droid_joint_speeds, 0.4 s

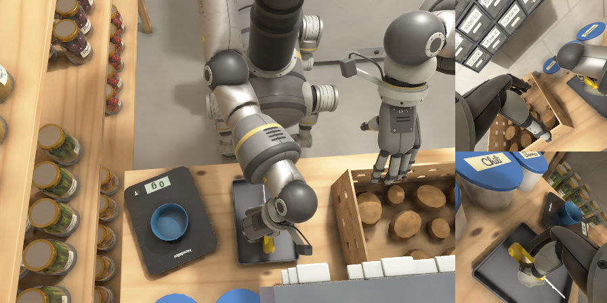R joints 62 0 -27 53 -1 -101 105, 703 -116 43, 5 29 -96, 7 -95 -29, 21, tips 13 19 105, 18 53 106, 4 52 104, -11 50 102, -23 48 92. L joints 94 32 -72 109 52 -93 70, 608 56 282, 0 0 -100, -100 0 0, 81, tips 13 10 103, 18 -89 104, 3 -89 105, -11 -90 102, -24 -88 86. Torso joints 237. Camera 808 -202 847, -36 2 -93, 7 100 -1

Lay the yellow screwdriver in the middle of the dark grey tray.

[-0.01, 0.11, 0.07, 0.50, 0.02, -0.44, -0.11, 0.62, 0.000, -0.013, 0.000, 0.000, 0.024, 0.000, 0.000, 0.021, 0.003, 0.000, 0.028, 0.000, 0.000, 0.024, 0.000, 0.00, 0.00, 0.00, -0.01, 0.00, 0.00, 0.00, 0.00, 0.000, 0.000, 0.000, 0.000, 0.000, 0.000, 0.000, 0.000, 0.000, 0.000, 0.000, 0.000, 0.000, 0.000, 0.000, 0.000]
